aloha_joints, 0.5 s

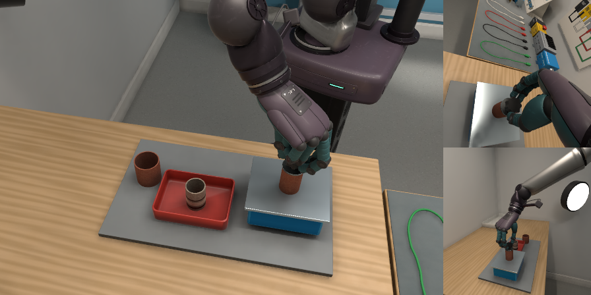R joints 30 24 38 102 26 55 -94, 473 120 145, -1 -1 -100, 8 100 -1, 24, tips 13 26 125, 24 65 125, 7 64 125, -10 42 56, -22 41 51. Torso joints 594. Camera 900 236 609, -60 -35 -72, -52 85 2
[0.516, 0.423, 0.670, 1.775, 0.454, 0.959, -1.643, 0.25, 0.013, 0.026, 0.125, 0.024, 0.065, 0.125, 0.007, 0.064, 0.125, -0.010, 0.042, 0.056, -0.022, 0.041, 0.051, 0.594]

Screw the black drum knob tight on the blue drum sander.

[0.281, 0.124, 0.471, 2.086, 0.392, 0.356, -0.644, 0.09, 0.021, 0.041, 0.120, 0.023, 0.057, 0.123, 0.006, 0.058, 0.123, -0.011, 0.042, 0.056, -0.021, 0.041, 0.051, 0.594]
